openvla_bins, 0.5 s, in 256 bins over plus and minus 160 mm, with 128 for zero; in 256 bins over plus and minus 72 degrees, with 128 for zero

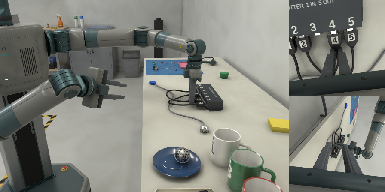R -87 -19 902, 53 6 84, 20 -98 -6, 34. L 230 23 1166, 0 93 38, 1 38 -93, 9. Camera 484, -2 -93 -37

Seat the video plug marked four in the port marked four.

128 128 128 128 128 128 67 130 128 128 128 128 128 0
